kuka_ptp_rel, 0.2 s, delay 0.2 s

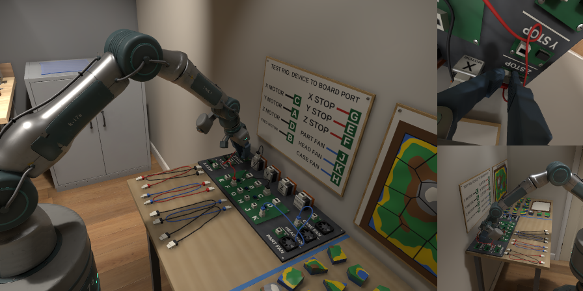R joints -39 49 80 0 25 6, 625 475 43, 35 28 -90, -55 83 5, 12. Torso joints 159. Base. Camera 431 -500 628, 9 87 -49, 100 -8 5

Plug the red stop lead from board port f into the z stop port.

PTP_REL {A1 0.19, A2 0.97, A3 -1.04, A4 1.16, A5 0.77, A6 -1.02}
GRIP(0.2)
